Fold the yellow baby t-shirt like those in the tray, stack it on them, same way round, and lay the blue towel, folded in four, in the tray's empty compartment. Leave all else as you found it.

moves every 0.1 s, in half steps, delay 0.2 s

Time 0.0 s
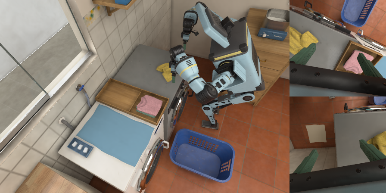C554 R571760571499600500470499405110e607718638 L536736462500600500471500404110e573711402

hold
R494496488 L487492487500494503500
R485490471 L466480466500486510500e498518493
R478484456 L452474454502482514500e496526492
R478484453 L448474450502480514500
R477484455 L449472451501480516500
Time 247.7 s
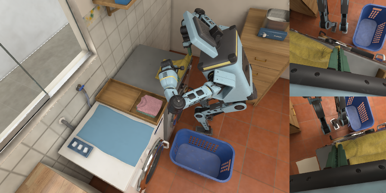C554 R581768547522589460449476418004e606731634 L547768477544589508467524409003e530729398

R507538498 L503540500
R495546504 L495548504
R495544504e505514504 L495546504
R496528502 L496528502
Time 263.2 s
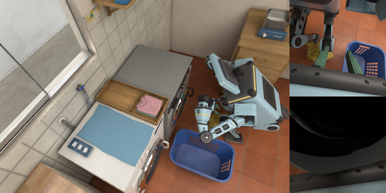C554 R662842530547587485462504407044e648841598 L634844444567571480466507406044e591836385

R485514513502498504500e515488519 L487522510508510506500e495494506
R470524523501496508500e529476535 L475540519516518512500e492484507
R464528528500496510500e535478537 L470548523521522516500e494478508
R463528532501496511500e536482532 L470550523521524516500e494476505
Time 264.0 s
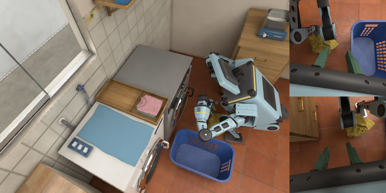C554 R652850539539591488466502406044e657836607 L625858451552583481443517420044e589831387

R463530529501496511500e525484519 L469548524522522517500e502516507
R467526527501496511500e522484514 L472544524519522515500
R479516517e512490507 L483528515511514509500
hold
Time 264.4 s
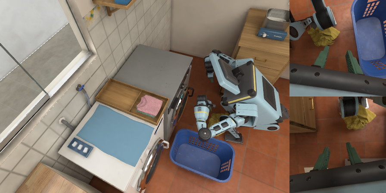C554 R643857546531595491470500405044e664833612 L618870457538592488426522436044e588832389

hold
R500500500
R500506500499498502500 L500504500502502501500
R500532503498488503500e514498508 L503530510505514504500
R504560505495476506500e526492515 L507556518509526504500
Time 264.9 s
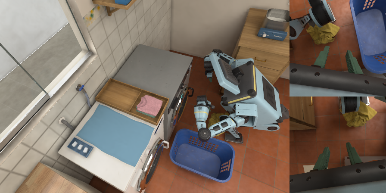C554 R642858547530595491470500404044e665833612 L617871458536593488425522438044e588833389

R504574508494470508500e531494516 L507568520512532504500
R502574507494470508500e526498512 L507570520514532505500
R502574507494472508500e524510508 L507570520512532507500
R502568507494472508500e522522504 L507564520512530507500
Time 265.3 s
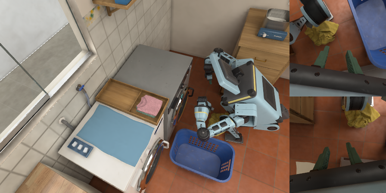C554 R643871548527596493488496401044e671832615 L618883461531594489414523455044e589840393

R504542505496482505500e514518501 L503540512506520505500
R502514501e504502501
Re500498500
L500500500
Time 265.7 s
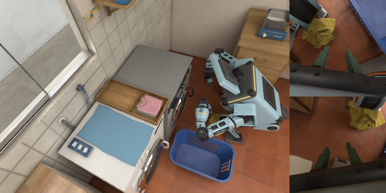C554 R643883549524597494505493400044e674835615 L619894465526596489406522473044e590845396

hold
R500506500500498500500 L502504501503502500500
R500532503498488503500 L503528510506514502500
R501560506495478506500 L507556518509526504500
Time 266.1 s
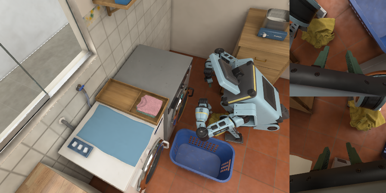C554 R643883549524597494505493400044e674835615 L619894465526596489406522473044e590845396

R502574507494472508500 L509570522511532506500
R502574507494470508500 L507570523512532507500
R502574507494470508500 L506568522512532507500
R502570507496472509500 L507564520511530506500
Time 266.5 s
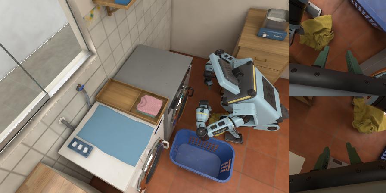C554 R643896551521598495522490403044e677840615 L620907468521597491402520494044e591850398

R502542504498484506500 L506540512508520503500
R502514501499494502500
hold
hold
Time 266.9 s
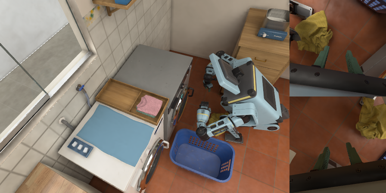C554 R644908552517598495538489408044e681844615 L622917472517598495402517513044e593856401

R508532496496488502500 L505530504503510500500e502506507
R515568494495474504500 L510562510504522498500e506518515
R518582496496470502500 L511574511504526498500
R516580495494468501500e500524490 L513572510506528499500
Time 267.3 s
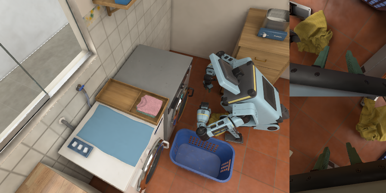C554 R645913551517598495544488411044e681845615 L622922472517598495403517518044e593857402

R518580493493468502500 L513572510506528499500
R518580493493470502500 L513570510506526499500
R516572495496472502500 L513564510504524501500
R515562497496476502500e490514490 L511556509504522501500
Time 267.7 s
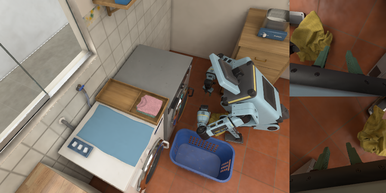C554 R649933550517598495566485427044e682853611 L625940475517598494410518541044e597865407

R514560495496478502500e460490492 L510554507504520498500
R512562497496476502500e433474489 L510556507504520498500
R513560500496476502500e423472482 L510556507504520501500
R510540503497484500500e448482486 L508536506504514501500
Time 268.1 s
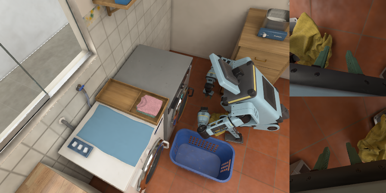C554 R652945549517598495577484439044e678854610 L628951477517598494417518553044e599868410

Re479492494 L503512502
L499500502500500500500
R501500498
hold
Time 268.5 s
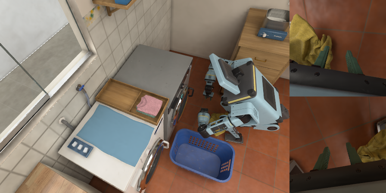C554 R653952549517598495583483447044e667850607 L629957478517598495422516560044e601871413

L508510509495494494500
L521522519489490484503
L527528523487488480500
L529528525486486479500
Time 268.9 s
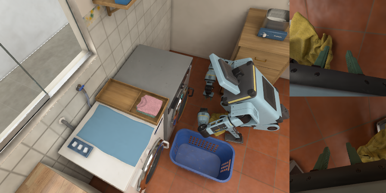C554 R653952549517598495583483447044e667850607 L630959479520598493421521558044e602872415

L528528526486484479500
L528528526489486479504
L528526526489486479500
L527526528486486479500
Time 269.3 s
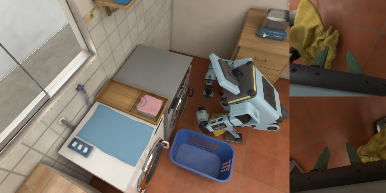C554 R653952549517598495583483447044e667850607 L636965484537592486420539546051e607877424

L527528528486486479500
L527526528487486480504
L526526525487486480500
L526526525486488482500
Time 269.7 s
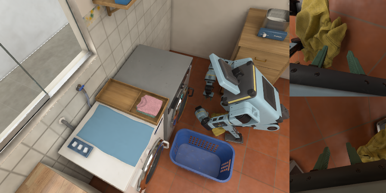C554 R653952549517598495583483447044e667850607 L642971490553583481424556533055e615882436

L517518518491492488500
L507506508
L498502499500498500500
hold
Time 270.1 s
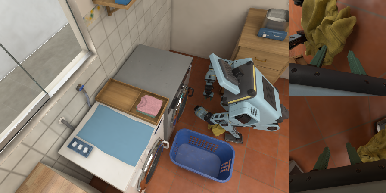C554 R653952549517598495583483447044e667850607 L647975495564574480429567522055e626885449

hold
L508508499
L516520495
L522524494
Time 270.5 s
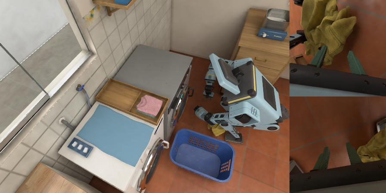C554 R653952549517598495583483447044e667850607 L647976495564574480429567522055e626885449

L520524493
L520526493
L520524493500500500492
L516514495
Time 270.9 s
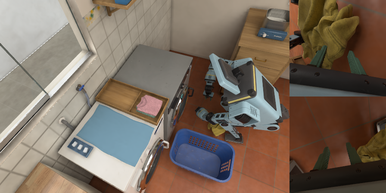C554 R653952549517598495583483447044e667850607 L652981493564574480429567522055e630886450

L508502499500500500489
L506496499
L504496498500500500490
L501496498499500502490
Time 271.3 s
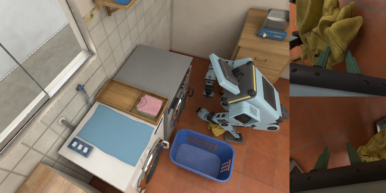C554 R653952549517598495583483447044e667850607 L655983492564574480429567522040e633887452

L497496500499500502494
L496494502
L494494501500500500493
L497494500
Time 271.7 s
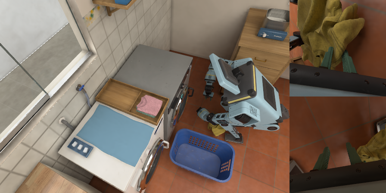C554 R653952549517598495583483447044e667850607 L655982492564574480429567522024e632887450

L497496500500500500493
L497496500e490494500
L497496500500500500496
L500496500
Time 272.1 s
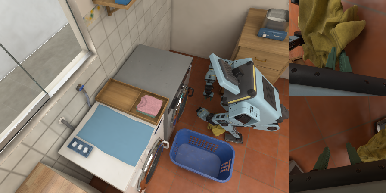C554 R653952549517598495583483447044e667850607 L654981492564574480429567522011e631887449

hold
L499498502
L499496502
hold
